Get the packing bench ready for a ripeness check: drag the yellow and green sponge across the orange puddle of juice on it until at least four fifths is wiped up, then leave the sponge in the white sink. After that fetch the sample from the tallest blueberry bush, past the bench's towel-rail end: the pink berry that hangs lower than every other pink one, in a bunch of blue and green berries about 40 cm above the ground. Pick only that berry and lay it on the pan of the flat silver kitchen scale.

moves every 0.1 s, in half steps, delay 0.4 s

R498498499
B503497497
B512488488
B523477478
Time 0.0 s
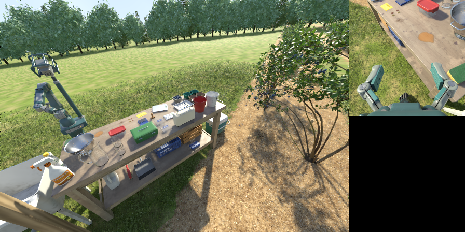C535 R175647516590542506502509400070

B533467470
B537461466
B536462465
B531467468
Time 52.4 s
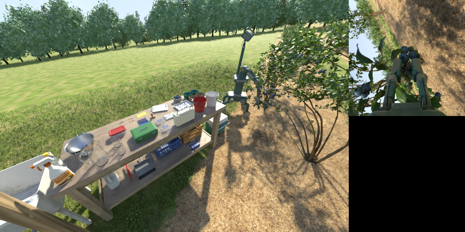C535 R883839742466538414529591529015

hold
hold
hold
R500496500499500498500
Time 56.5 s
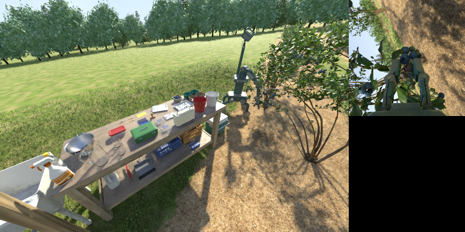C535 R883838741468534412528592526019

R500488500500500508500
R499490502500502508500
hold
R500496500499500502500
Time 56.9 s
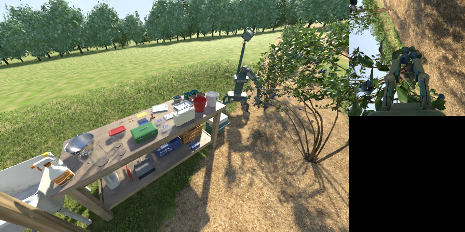C535 R883837741466532412524594525019

hold
hold
R499500504500502494500
R500506506501504490500
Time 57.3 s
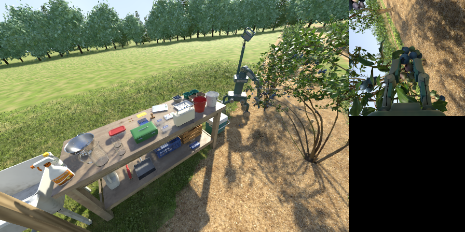C535 R883835741464530412519595525019

R500508506501504488500
R500508506502504486500
R501508504502504486500
R501508504501504488500
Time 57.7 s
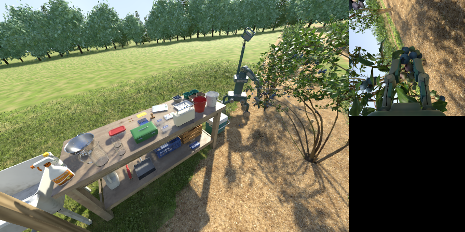C535 R883835741464531412521595524019

hold
R499498502
hold
hold
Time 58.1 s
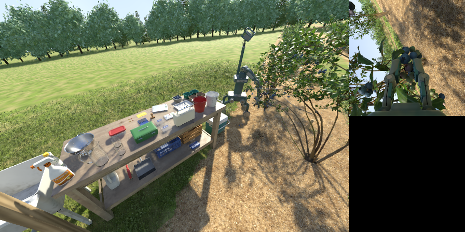C535 R883838742464535413530592525019

R501496502499502496500
R503496503498504493500
R501496502497502495500
R500496500
R501494498499500502500
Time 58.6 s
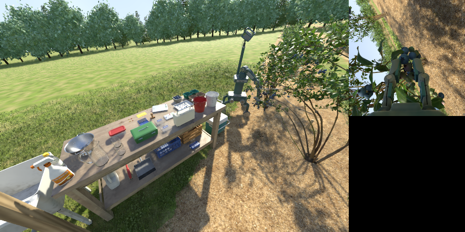C535 R883839742465536414533591525019

R501492498499500504500
R500492500
hold
hold
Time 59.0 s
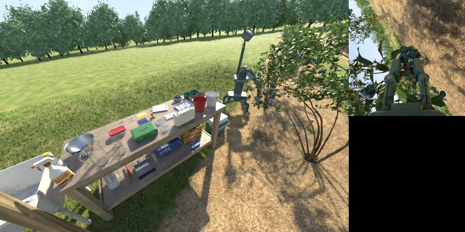C535 R884839742465536414537590523019

hold
R499500502
R500504500502500499500
hold
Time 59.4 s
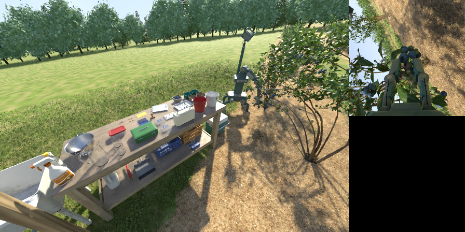C535 R884838742464535414535591523019

R501496498
R501494498501500502500
R501490498500498506500
R501486498499498512500
R499486498498498514500
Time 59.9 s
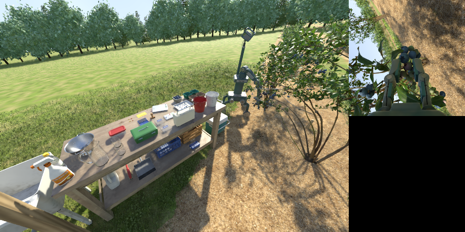C535 R884839742464537414536590524019

R500490500499498510500
hold
R500496500
hold
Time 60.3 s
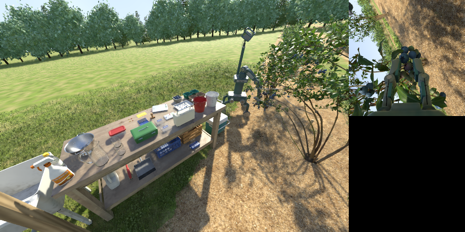C535 R884837741463535414531592524019

hold
R498494499501496504500
R498490499499492510500
R496490499499492512500
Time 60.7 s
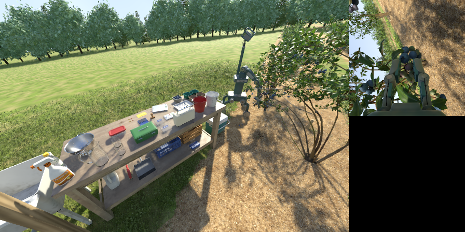C535 R884836741462533413526593524019

R496492499499494512500
R498492499
R500494500499498502500
hold
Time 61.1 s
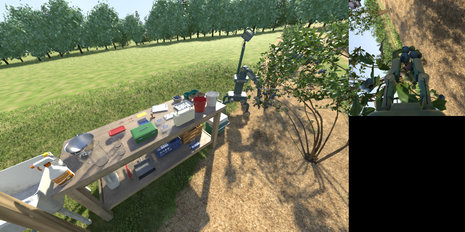C535 R884836741464531412521595525019

R499498502500500500496
hold
hold
hold
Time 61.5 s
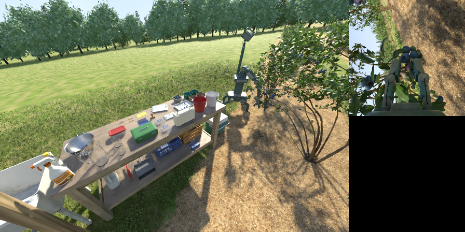C535 R884835741465529411516595525019

R498502501500502492505
R497506503500506485500
R498508506501506484500
R498508506501506482500
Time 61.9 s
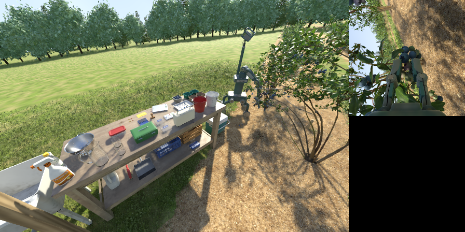C535 R884835741465529411516595525015

R498508506501506482500
R498508506501506484500
R499504504501504490500
hold
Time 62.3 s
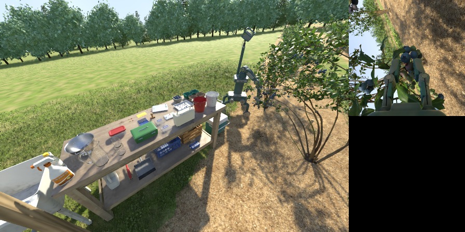C535 R884837742465533412526593525020

hold
R498496501
R494496505 B502499500
R491496510 B505498500
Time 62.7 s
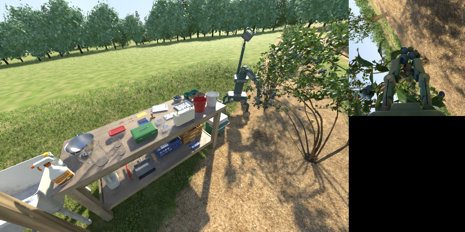C535 R884839742465537414536590524020

R490498512 B507496500
R490498514 B507495500
R488498513 B507495500
R491496510 B506496500
R494496507
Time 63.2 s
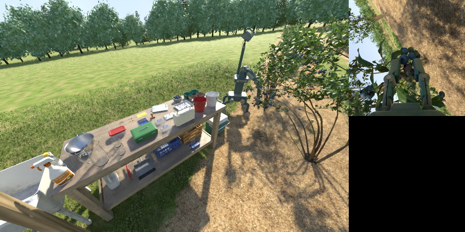C535 R883839743465537414536590524020

hold
hold
hold
hold
